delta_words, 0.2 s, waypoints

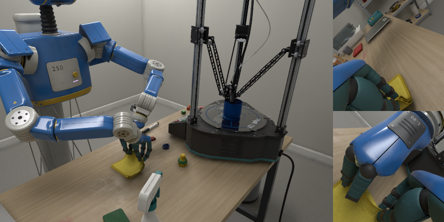R -90 591 849, 0 100 0, 62 0 79, 0, tips 16 38 125, 22 52 126, 3 47 125. L -152 592 896, 0 100 0, 61 0 79, 0, tips 15 -37 125, 21 -51 126, 2 -48 125. Base. Camera 644, 1 41 91, 100 -2 0

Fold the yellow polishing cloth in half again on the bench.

R right 8 down 17 away 9 tipaway 0t503534484i497476488m502492495 L right 8 down 16 away 11 tipaway 0t504466483i497524488m503509494 B500500500
